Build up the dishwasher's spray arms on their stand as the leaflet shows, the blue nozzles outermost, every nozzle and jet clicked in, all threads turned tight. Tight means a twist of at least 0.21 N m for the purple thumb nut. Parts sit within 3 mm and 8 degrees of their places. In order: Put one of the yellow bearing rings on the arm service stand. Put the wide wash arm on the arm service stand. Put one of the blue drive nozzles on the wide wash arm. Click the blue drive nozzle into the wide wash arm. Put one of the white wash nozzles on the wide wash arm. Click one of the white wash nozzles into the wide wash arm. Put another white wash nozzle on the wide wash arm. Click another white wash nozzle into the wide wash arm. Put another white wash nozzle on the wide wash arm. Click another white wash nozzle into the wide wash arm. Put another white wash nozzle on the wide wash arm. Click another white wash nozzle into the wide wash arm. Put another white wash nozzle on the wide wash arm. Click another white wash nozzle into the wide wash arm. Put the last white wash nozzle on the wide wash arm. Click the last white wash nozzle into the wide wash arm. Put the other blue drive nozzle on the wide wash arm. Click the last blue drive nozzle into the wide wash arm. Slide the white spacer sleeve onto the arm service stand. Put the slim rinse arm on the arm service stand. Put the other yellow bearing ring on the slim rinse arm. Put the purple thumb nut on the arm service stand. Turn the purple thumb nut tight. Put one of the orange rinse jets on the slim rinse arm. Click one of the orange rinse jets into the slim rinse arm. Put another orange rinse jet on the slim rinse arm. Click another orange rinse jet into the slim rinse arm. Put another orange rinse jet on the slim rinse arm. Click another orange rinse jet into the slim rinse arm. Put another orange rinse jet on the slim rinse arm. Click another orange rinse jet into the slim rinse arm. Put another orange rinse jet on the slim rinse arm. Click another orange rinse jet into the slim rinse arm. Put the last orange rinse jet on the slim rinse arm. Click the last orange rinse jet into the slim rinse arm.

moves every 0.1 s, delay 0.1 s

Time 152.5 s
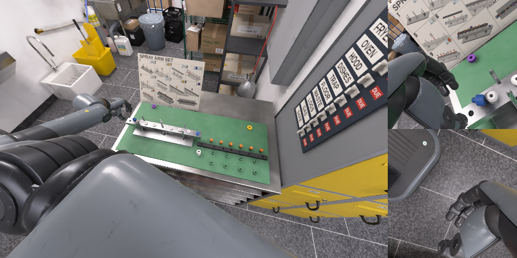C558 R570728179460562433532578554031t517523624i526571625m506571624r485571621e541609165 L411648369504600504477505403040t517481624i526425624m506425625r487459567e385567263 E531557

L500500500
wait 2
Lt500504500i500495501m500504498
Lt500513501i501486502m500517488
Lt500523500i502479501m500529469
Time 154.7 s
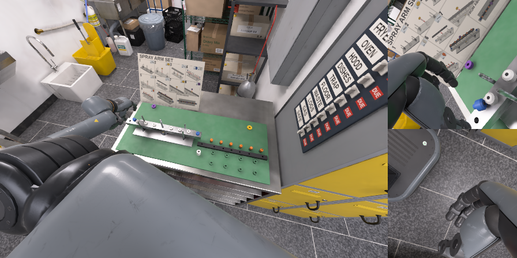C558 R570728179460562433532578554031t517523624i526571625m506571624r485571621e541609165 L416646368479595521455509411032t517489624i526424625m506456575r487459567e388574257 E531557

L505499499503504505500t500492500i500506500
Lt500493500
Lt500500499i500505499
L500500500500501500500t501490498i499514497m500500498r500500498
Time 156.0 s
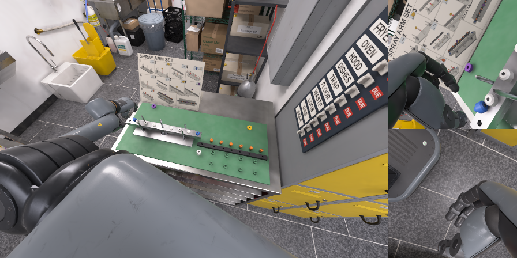C558 R570728179460562433532578554031t517523624i526571625m506571624r485571621e541609165 L418646368476594525450510414018t517478624i526430625m506456575r487460567e388576256 E531557

L500516500i500504501
L500516501t500495500i500504500
L500517500500501500500t500496500i500505500
L500517500t500496500i500506500
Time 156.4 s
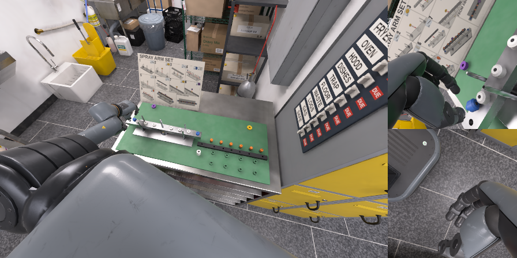C558 R570728179460562433532578554031t517523624i526571625m506571624r485571621e541609165 L418653368476594524450510414008t517470624i525435625m506456575r487460567e390580257 E531557

L499516500t500496500
L500513500t500495500i500505500
L500509499t500498500i500506500
Lt501495498i499507498m500500499r500500499
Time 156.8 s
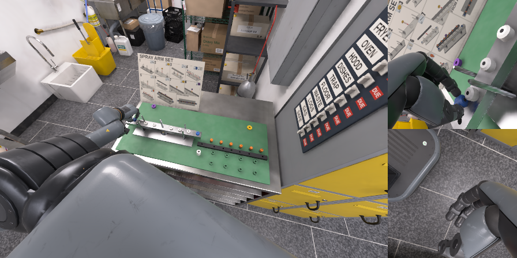C558 R570728179460562433532578554031t517523624i526571625m506571624r485571621e541609165 L418659368476594525449510414003t516467624i525439626m506456575r487460567e392584257 E531557

Lt503491497i499510496m500500497r500500497
L499504500t503490497i499511496
Lt503489497i499511496m500500497r500500497
Lt504488497i499512496m500500497r500500497
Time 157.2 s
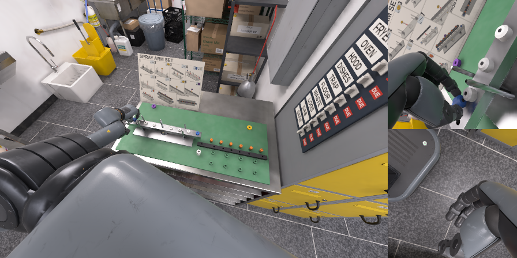C558 R570728179460562433532578554031t517523624i526571625m506571624r485571621e541609165 L418659369476594525449510414003t515467623i525440625m506456572r487460564e392584257 E531557

Lt504487496i499513495m500500497r500500497
L499502500t504486496i499514495m500500497r500500497
L499496500t504485495i499515494m500500497r500500497
L499489500t505484495i499516493m500500497
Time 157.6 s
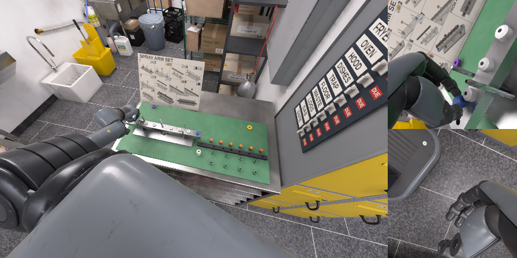C558 R570728179460562433532578554031t517523624i526571625m506571624r485571621e541609165 L418659368476594525449510414002t515467623i525440625m506456568r487460560e392583257 E531557

L499488500499499498500
L499491499498497495500m500500497r500499498
L498494500498496492500
L497497501497494489500
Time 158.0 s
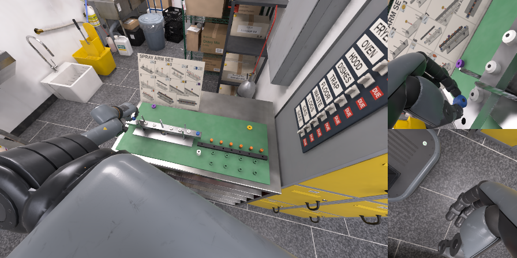C558 R570728179460562433532578554031t517523624i526571625m506571624r485571621e541609165 L417654368480595523452511413002t516467623i525440625m506456565r487459558e390579258 E531557

L496499501496493488500m500499499r500499499
L495498501496493487500
L495498500497493487500
L496498500497493487500
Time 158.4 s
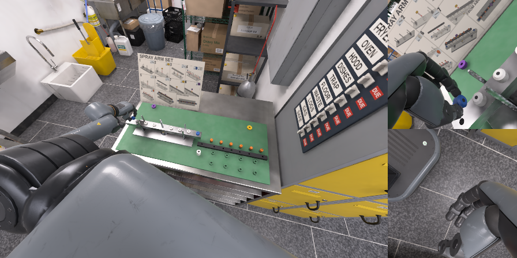C558 R570728179460562433532578554031t517523624i526571625m506571624r485571621e541609165 L416654368496599516464514408003t516467623i525440625m506455563r487458557e388574259 E531557

L496498500496494487500
L496498501496494487500
L495499500496493487500
L496499500496493486500
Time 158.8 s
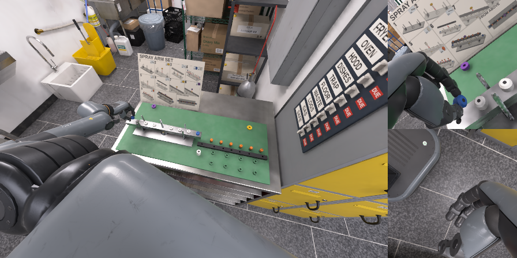C558 R570728179460562433532578554031t517523624i526571625m506571624r485571621e541609165 L415653368514598511476514404003t516467623i525440625m506455563r486458556e385566264 E531557

L496499500496493486500e495464525
L496499500496493487500
L496500500496493487500e506451547
L495500500496493487500
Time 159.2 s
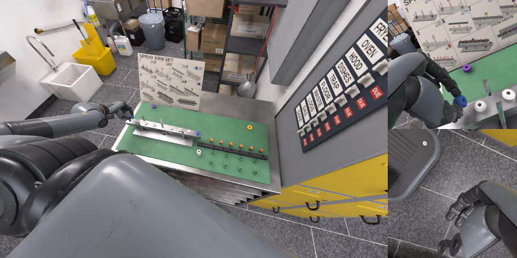C558 R570728179460562433532578554031t517523624i526571625m506571624r485571621e541609165 L414652368533594508489513401003t516467623i525440625m506455563r486458556e385548279 E531557

L495499500496493487500
L495498500496493487500
L495498499496493487500
L496499499497493486500
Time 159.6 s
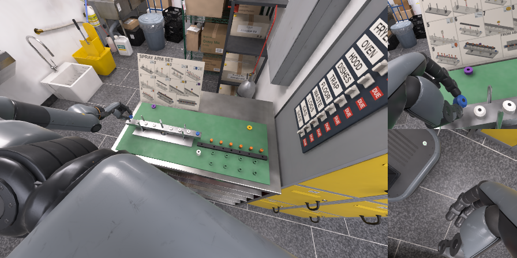C558 R570728179460562433532578553031t517523624i526571625m506571624r485571621e541609165 L412652368550586507501507400003t516467623i525440625m506455563r486458556e388542288 E531557

L496500499497493486500t506484495r500499500
L496500500496493487500
L496500500496493487500
L496500500496493487500
